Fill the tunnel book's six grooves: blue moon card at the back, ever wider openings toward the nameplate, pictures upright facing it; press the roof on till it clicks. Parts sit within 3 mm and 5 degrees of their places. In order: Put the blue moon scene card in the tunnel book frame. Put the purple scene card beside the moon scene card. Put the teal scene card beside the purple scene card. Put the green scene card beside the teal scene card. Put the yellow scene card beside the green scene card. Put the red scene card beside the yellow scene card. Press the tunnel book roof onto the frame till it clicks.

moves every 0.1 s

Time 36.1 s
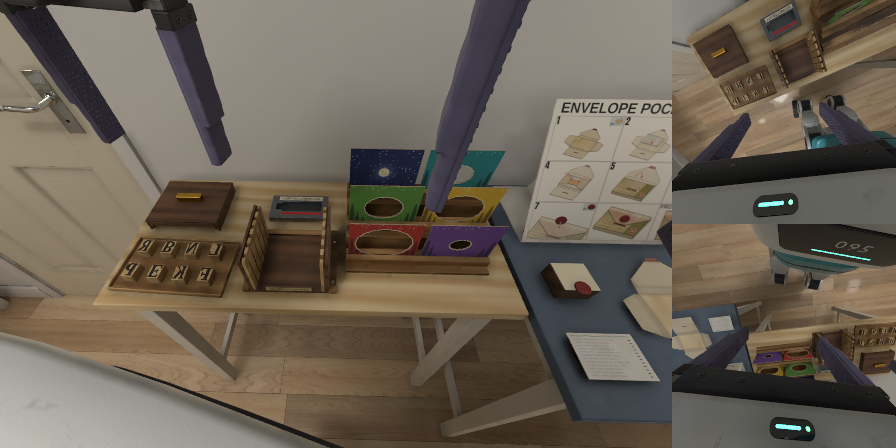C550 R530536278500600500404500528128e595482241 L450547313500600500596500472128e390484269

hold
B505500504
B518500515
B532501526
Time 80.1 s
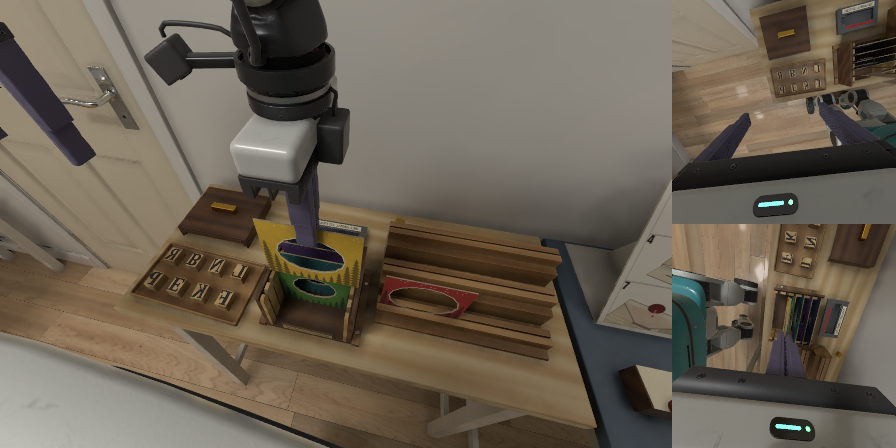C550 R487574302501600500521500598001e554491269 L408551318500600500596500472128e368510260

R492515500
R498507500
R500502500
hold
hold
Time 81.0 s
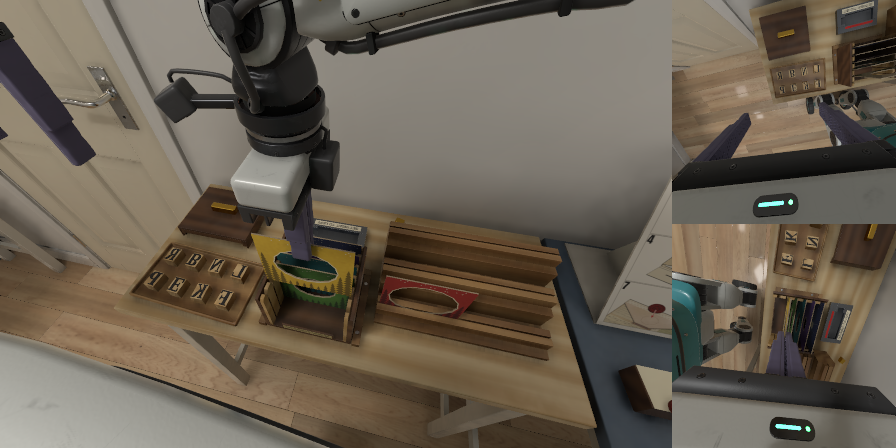C550 R486581302500600501521499598001e552494271 L408551318500600500596500472128e368510260

R500524500
R500530500
R500534501e495512507
R500536500e494512507
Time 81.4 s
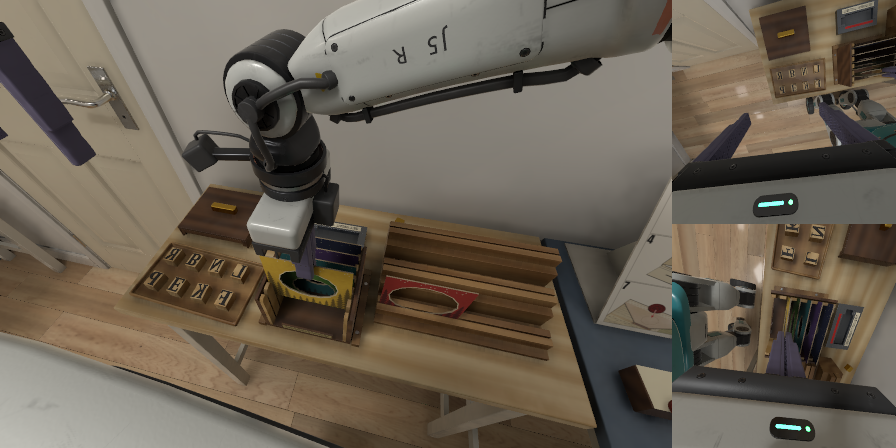C550 R486595302500600500521500598001e550499274 L408551318500600500596500472128e368510260

R500532500e495513507
R500525500e496511505
R500517500e499509504
R500510500500500500513e501508504
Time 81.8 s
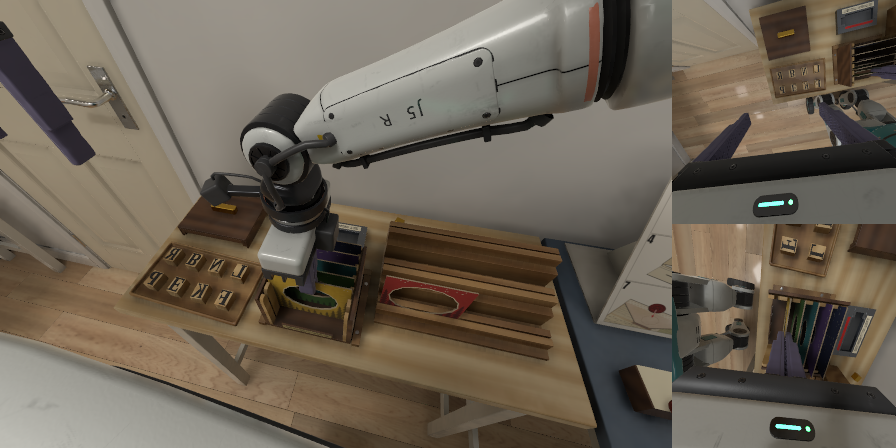C550 R486605302500600500521500598001e548504276 L408551318500600500596500472128e368510260

hold
R500501501
hold
hold
hold
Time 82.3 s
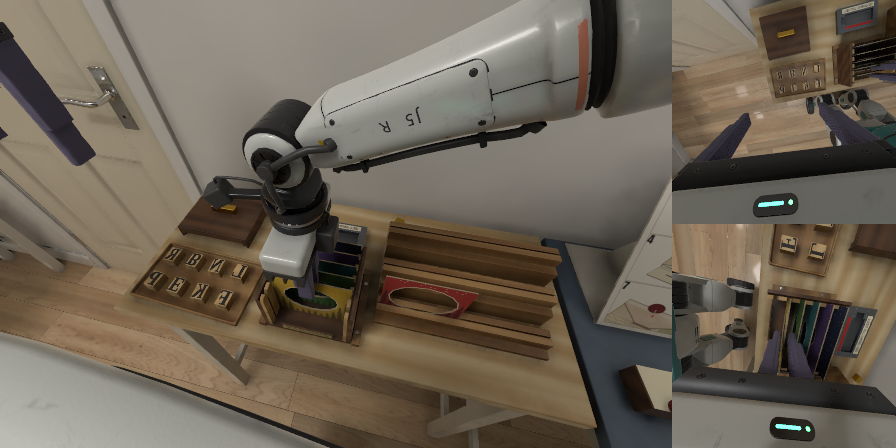C550 R486606302500600500521500598014e549505277 L408551318500600500596500472128e368510260

R500492500
R501483500
R505474499
R512469499500500500504
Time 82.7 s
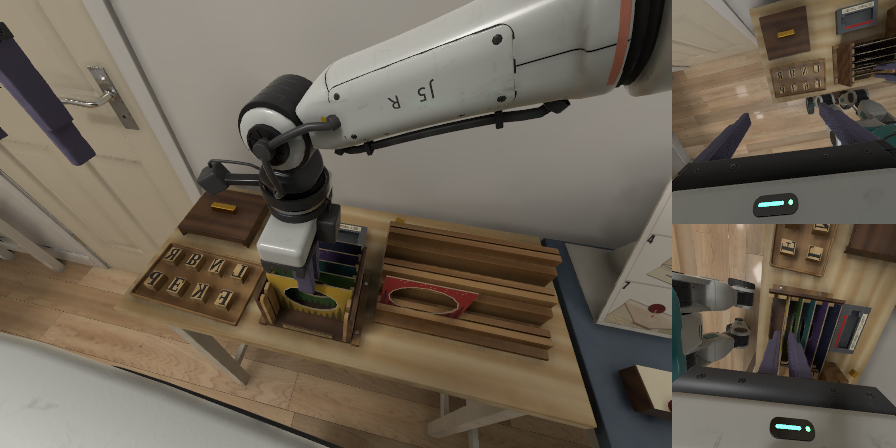C550 R487599302500600501521499598014e551502276 L408551318500600500596500472128e368510260

R527474500
R541484499500500500510
R549494499
R551500499500500499506
